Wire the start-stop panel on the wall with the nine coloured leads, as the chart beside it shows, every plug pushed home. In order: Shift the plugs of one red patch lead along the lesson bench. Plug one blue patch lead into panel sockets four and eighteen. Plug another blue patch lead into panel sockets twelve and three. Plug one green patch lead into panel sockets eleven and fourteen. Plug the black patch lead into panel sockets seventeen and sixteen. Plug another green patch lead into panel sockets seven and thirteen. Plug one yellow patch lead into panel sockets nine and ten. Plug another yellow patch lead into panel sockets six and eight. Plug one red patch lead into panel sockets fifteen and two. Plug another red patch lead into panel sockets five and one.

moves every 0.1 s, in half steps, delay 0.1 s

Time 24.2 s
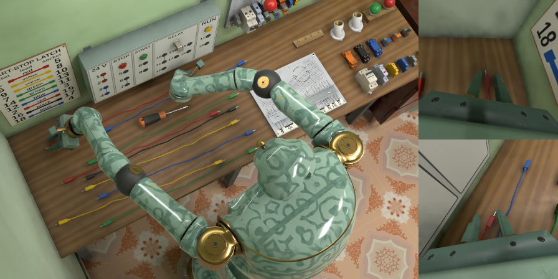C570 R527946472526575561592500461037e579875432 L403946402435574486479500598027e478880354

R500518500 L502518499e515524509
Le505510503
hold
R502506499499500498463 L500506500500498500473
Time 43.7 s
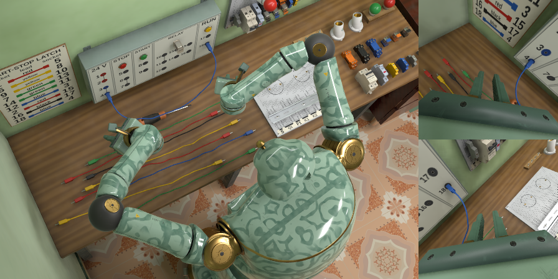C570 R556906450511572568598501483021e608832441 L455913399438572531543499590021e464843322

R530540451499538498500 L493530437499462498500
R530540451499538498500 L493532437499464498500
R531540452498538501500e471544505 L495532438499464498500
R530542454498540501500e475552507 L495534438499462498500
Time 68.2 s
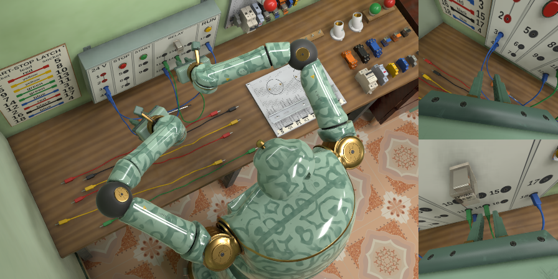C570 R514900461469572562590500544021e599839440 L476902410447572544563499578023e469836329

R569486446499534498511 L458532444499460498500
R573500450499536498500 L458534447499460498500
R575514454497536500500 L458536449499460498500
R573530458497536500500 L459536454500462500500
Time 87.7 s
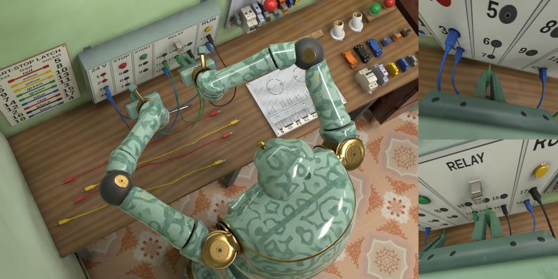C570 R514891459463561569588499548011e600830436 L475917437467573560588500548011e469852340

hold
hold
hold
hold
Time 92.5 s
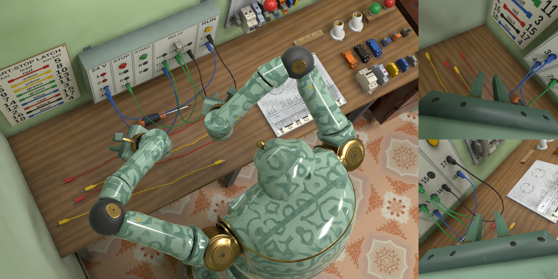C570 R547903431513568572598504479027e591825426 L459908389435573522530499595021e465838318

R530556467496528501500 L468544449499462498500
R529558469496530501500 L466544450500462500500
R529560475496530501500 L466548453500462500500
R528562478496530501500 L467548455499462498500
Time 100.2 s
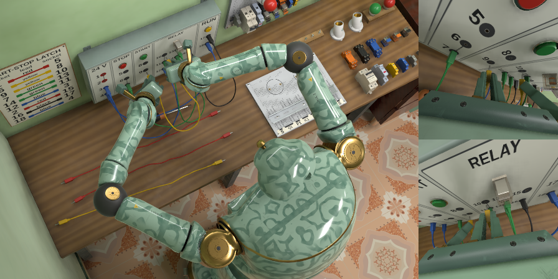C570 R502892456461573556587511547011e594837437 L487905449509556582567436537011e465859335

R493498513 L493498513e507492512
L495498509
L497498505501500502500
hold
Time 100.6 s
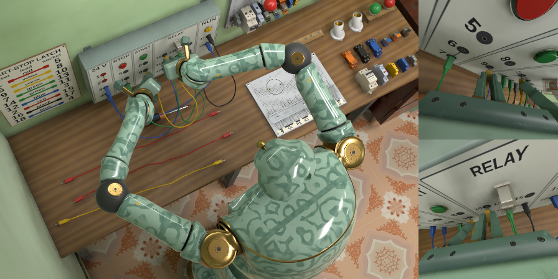C570 R501892458460573556587511548011e594838437 L486905451509556582567436537011e466858337

hold
R496500511503500500500 L493500511
R492500522 L491500517501498502500
R488500527 L487500523
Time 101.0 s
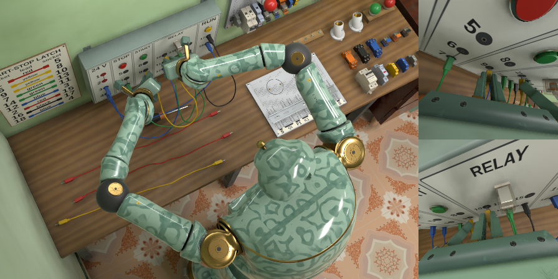C570 R501892458460573556587511548011e593839437 L486905451509556582567436536011e467858337

R488502530504502502500 L485502527504496502500
R488502527 L486502524
R490502523
hold
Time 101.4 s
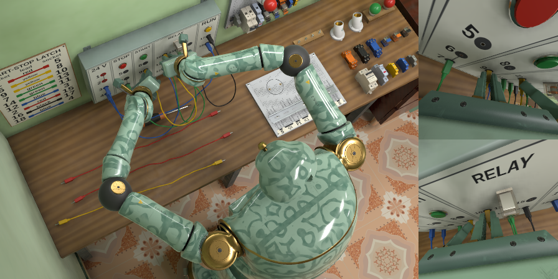C570 R499892460461573556587510548011e592840436 L485905453508556583567436537011e468859339

hold
R497502512 L493502508
R502502503504500505510 L499502498503498500510
R504502502502500503509 L500502497
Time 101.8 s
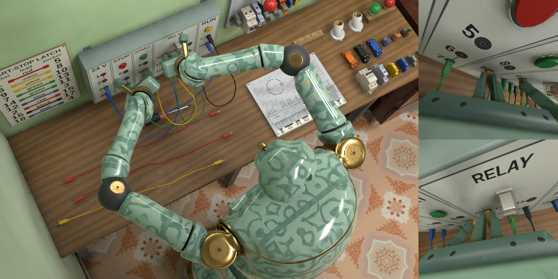C570 R499892460460572557587510548013e592840436 L485905453508555583567436536011e467859339

R504502499
hold
R505496496 L501494494
R513484485500502500500 L498486478
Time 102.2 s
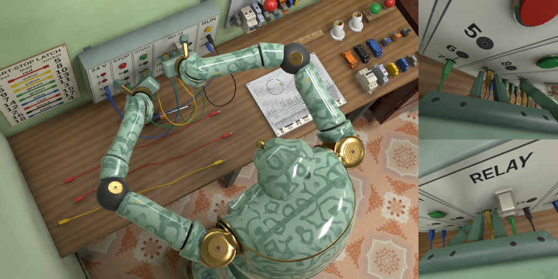C570 R500893461460572557587511548020e593839437 L485906453508555583567435536021e467859338

R521470471500506500500 L492472458
R531466452500516500500 L473464437
R539472439499528498500 L452460423498498501500
R541482432499534498500 L436466418494488502500
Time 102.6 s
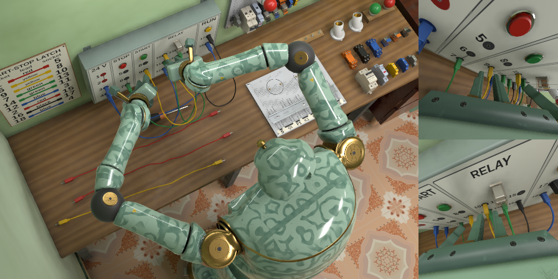C570 R505887454464572560591511541020e595834435 L481900443507555583567436537021e464856330

R541492432498538497500 L425474417488478504500
R542500434498538497500 L423484421484472505500e493472437
R541506435498538497500 L424492422482468504500e496470442
R539512434498538497500 L425502421481466505500
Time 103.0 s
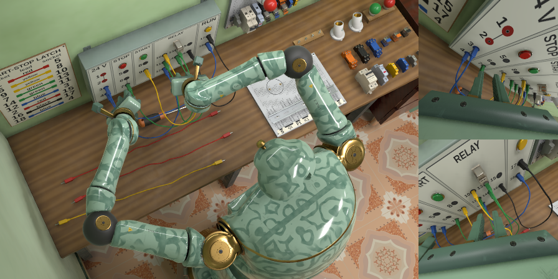C570 R512886442480573566598510519020e591826427 L468895428495560580563440549021e460851314

R538516432499538496503 L426508418481466505500
R537524433500538497500e464506467 L430518418481466505500
R535532434499538498500e464512470 L435526417479464506500
R533540441498536497500e463518473 L439532419481464508500
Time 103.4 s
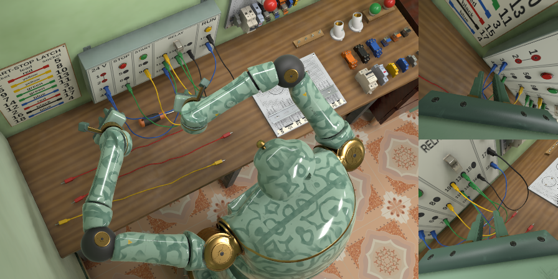C570 R521891426502573568599508489023e584825419 L451898410473570566548451572021e460848303

R532546447498538497500 L443538415482466506500
R532552450498538497500 L448544411481466505500
R531556452498538497500 L451546411481464505500
R533556454499536498500 L456546412479464506500e498516478
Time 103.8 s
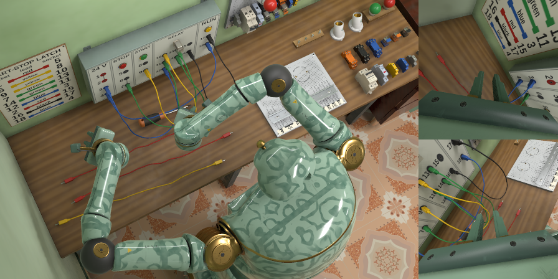C570 R528901416521574564593506463023e576830414 L440906392456576548531463588021e461849296

R533558454499536498500 L461548411479464506500e497522477
R532558457499536498500 L462550410481466505500e499518483
R531558458496536498500 L465550410482466506500e498520484
R532556457496536498500 L467548409482466506500e498522484
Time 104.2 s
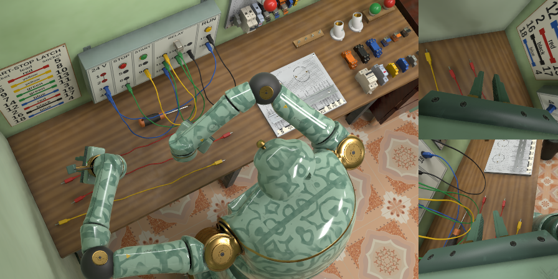C570 R534912407536574556581504442023e570839412 L432915376445579528511474596021e460853291

R534558456499536498500 L470550407481464505500e502522486
R531558455499536498500 L471546408481466505500
R531558455499536498500 L473546407481466505500
R532556457499536498500 L474546409482466506500
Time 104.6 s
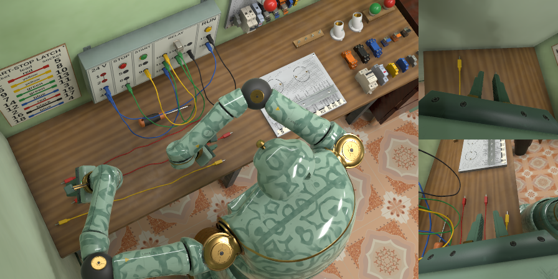C570 R541925397552575542561502421023e566851413 L425926355438579500485488598021e460857287

R529556459499536498500 L475546413482466506500e499524496
R524546469497528500500 L479542428484474505500
R516536478497520500500 L486536447490480503500
R509520488497512500500 L493522472494490502500
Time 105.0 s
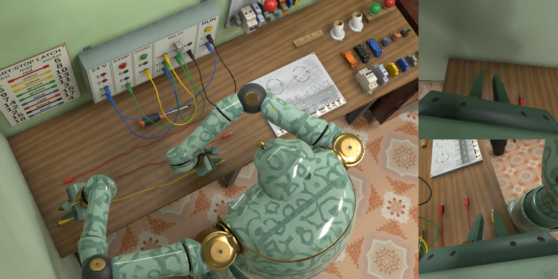C570 R547936390561574528542501409023e566863415 L420936338438575478465499594021e460861286

R503508495 L497510490
hold
L502498499500498500500
hold
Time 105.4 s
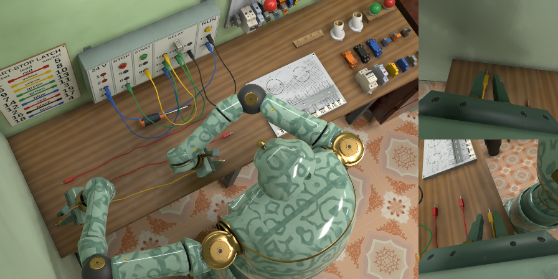C570 R547938389562574525538500407023e566866415 L419938336438574475462500593021e460862286

L501498502500500500500
hold
hold
R504516502 L503514500
R507530502500502500500 L504530502500498500500
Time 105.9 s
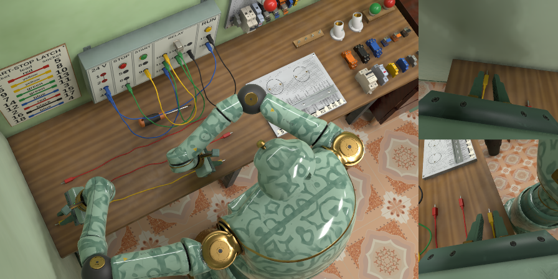C570 R547938389562574525538500408023e566866415 L419938336438574474462500592021e460862287

R507538502 L504538502500496500500
R507536502 L503536500
R506532501 L503530500
R502526499 L502524499
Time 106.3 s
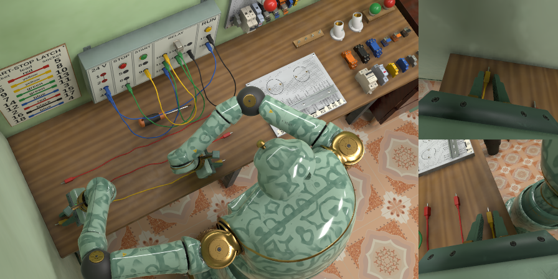C570 R548945389562574524537499407023e566871416 L420945336439574473460500592021e459865290

R500514500 L502514499
L502506499
R502500499
R502500499500500500477 L502498499500500500479
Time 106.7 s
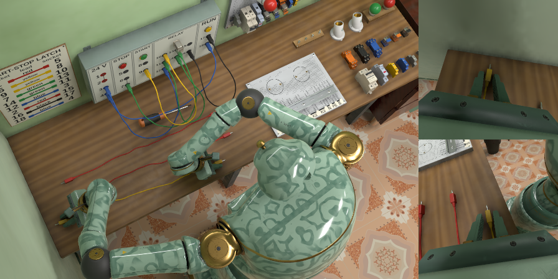C570 R549948389562574524537499407023e566874415 L420949336439574473460500592021e459866292

hold
hold
hold
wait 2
R498474501501498502500 L502474503
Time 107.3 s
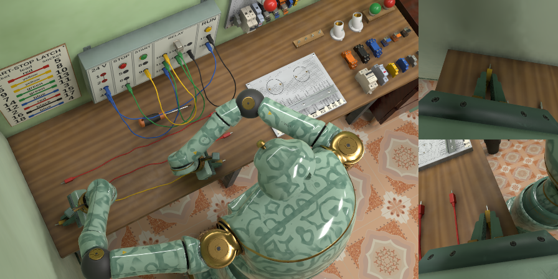C570 R549948389562574524537499407011e566874415 L420949336439574473460500592011e459866292

R494446505501494502500e501464507 L507448509502504499500
R487432515502482503500 L522432531506516498500
R477430529502468503500 L535430554510528497500
R470430536502462503500 L540434568515534496500
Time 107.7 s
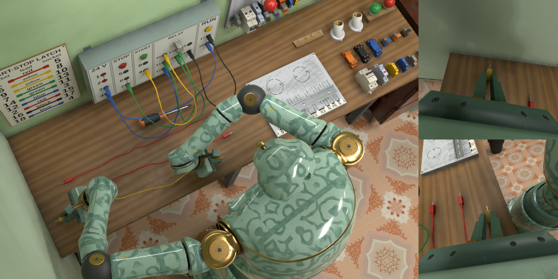C570 R547940391559575529543501410011e566867416 L422940339438575478465499594011e460863288

R467432539502462506500 L541438572515536496500
R465434540502460506500 L540436573515536496500
R465438543504460505500 L537434573516536495500
R465438543504460505500 L532432574516536495500
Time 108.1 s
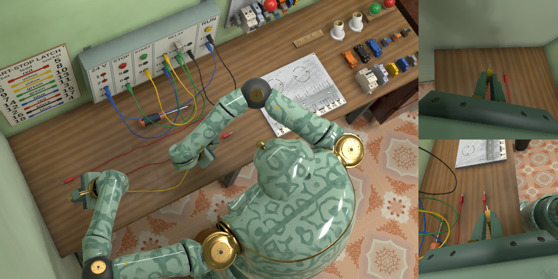C570 R541927398548577543563504423011e567852414 L429928352437578498486491599011e461860285

R465438543503462508500 L531432572515536496500
R465438546503462508500 L532430574515538496500e500480503
R463442547502462506500e526456510 L532432574516536495500e504478505
R457444546502460506500e527466515 L535436577516536495500
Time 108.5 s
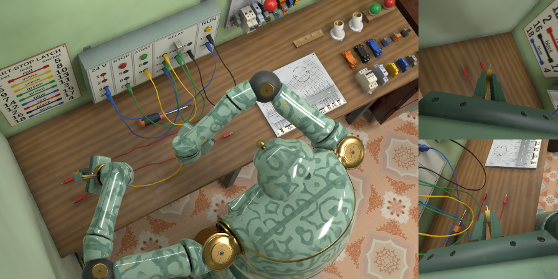C570 R532913408528577557584509447011e571839414 L437912369444579526515479597011e461857284

R455450546504460505500 L537444580515536496500
R450452550504460505500 L544454585515538496500
R447456549503460508500 L549462586516538495500
R445462546503462508500 L557476585516536495500
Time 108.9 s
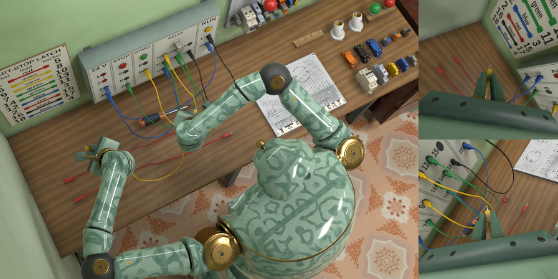C570 R523902418507576564596513474011e577832417 L445901386456576547538468587011e461853288

R440466547503460508500 L559486588516536495500e496492544
R439470548502460506500 L559496588515538493500
R439476548502460506500 L561502587515538493500
R436480548502460506500 L562512586516536495500
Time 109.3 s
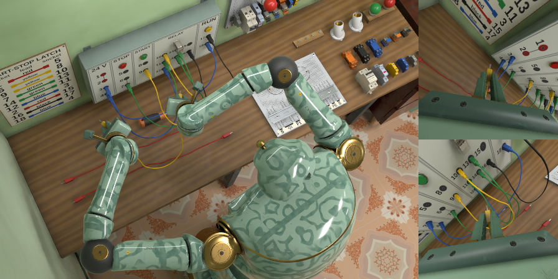C570 R512896427488575565598518498011e581831421 L455897402471572563556459572011e460852297

R436486548503460508500 L562520586515536496500
R437492549503460508500 L559526591515534496500
R441498549502462506500 L552528592512528496500
R451502541502470506500 L536528578508518497500
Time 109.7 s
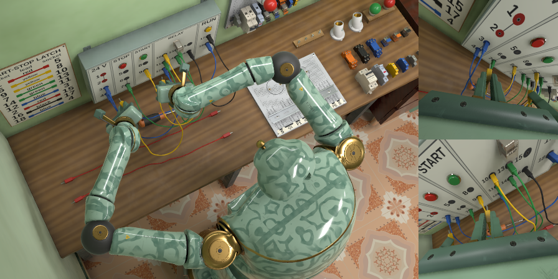C570 R498892437467573560594521527011e584835427 L468899421492566575570450551011e459856311

R463504531502476506500 L523524558
R480504516501486504500 L509516531
R494502505 L503506510
hold
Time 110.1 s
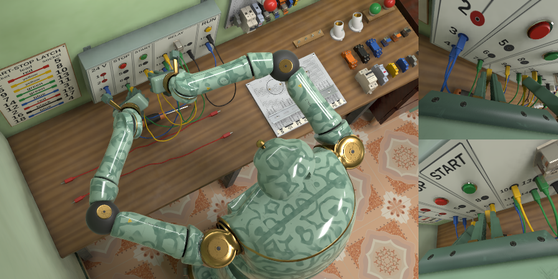C570 R488892445453571552586524546011e585840431 L475905436502562578574447540011e461859322

L502500499
hold
hold
hold
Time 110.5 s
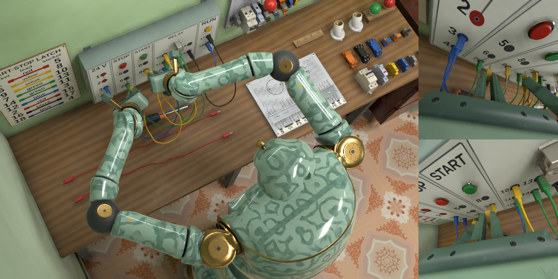C570 R488892445452571552585524546011e585841431 L475905436502562578574447541011e461859323

hold
hold
hold
hold
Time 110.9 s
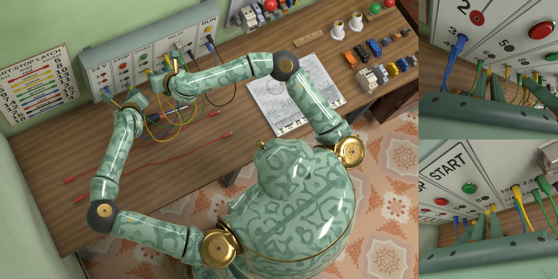C570 R488893445452571552585524546011e585841431 L475905436502562578574447541011e461859323

hold
hold
hold
R496498508 L495500509
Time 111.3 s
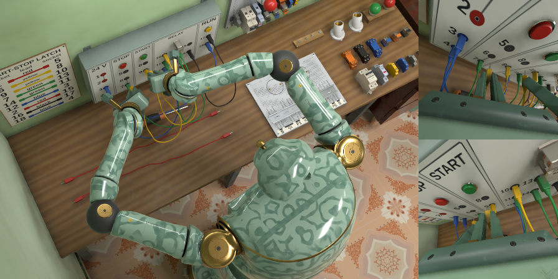C570 R488893445452571552585524546011e585841431 L475905436502562578574447541011e461859323

R492498516 L488500520
R490500520 L487500523
R491500517 L489498519
R493498513 L494498515501500502500
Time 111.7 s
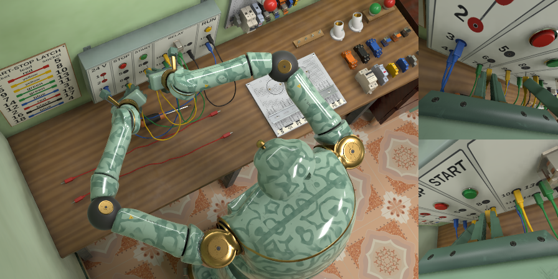C570 R487893448452571552585524546011e584842431 L473905440502562578574447541011e462860326

R494496512 L494498512
R496498508 L496498508
hold
R500498503
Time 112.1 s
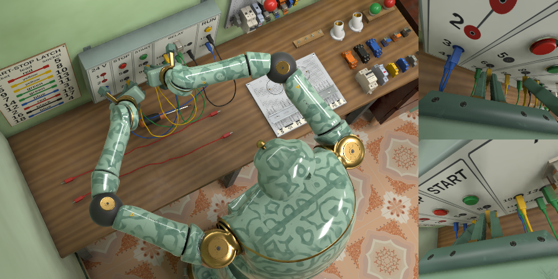C570 R485893450452571552585524546011e583843431 L471905442502562578575447540011e462860328

L498498501
L498498504
R496500511 L493498511
R490500520503500500500 L489500519503498500500
R490500526504500502500 L486500524504498502500
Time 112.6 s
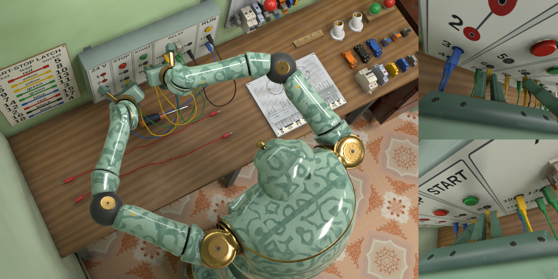C570 R485893450452571552585524546011e583843431 L471905443502562578575447540011e463860329

R488502530 L484500528504496502500
R490502526 L486502524
hold
L484502522
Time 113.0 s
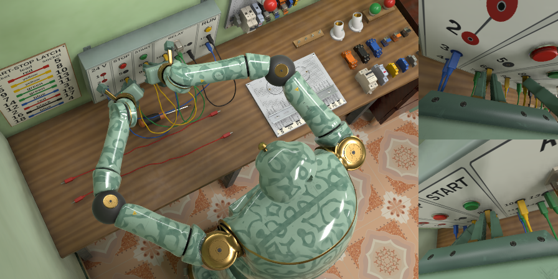C570 R484893452452571552585524547011e582845430 L470905444502562578574447541011e464861331

hold
hold
hold
R496502511 L490502513e501494502
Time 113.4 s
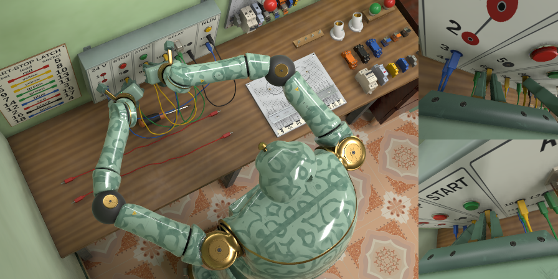C570 R484893452452571551585524547011e582845431 L470905444502562578574447541011e463861331

R501502504504502502510e505498503 L495502504505498503510
R501502502 L497502502
R501502502 L501502502501498502500
R503498495501500502500
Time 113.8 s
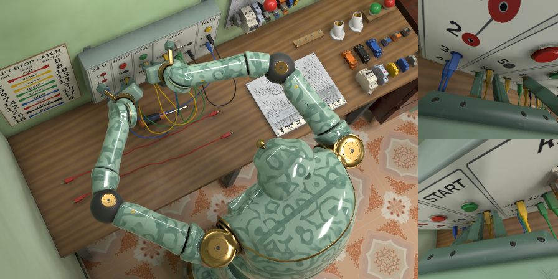C570 R484893453452570553585524546021e583845431 L470906445501561579575447540021e463860330

R505494493 L501494494
R514482486500502500500 L500486480
R526468475500506500500 L496470460500496500500
R545464460499516498500 L486456437496486501500
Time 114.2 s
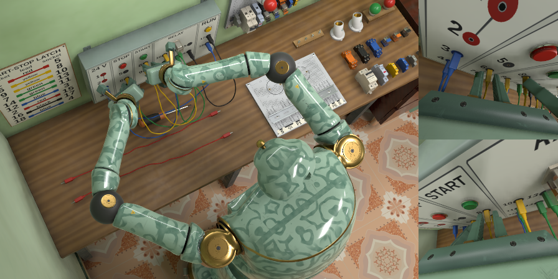C570 R485892452452570553586524546021e584843431 L470905443500561579575447540021e463859328

R560470453499530496500 L473452427490476503500
R568480454498536494500 L462460426487468503500
R571490457497538492500 L453470427485464504500
R573500458495540494500 L448482427484464502500
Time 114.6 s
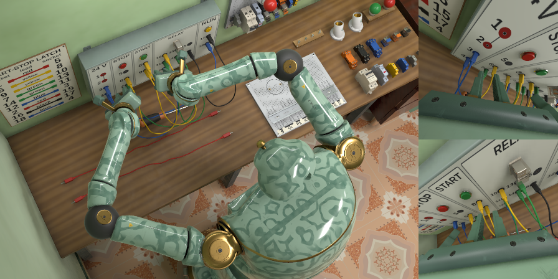C570 R495886444461571559591523533021e586833428 L466897431490564576570450551021e461852317

R573508458495540494500 L446490425484464502500
R573518458497540492500 L444500422485464504500
R572526459497540492500 L444510422485464504500e504480469
R569532461497540492500 L446522425484464502500e503484475
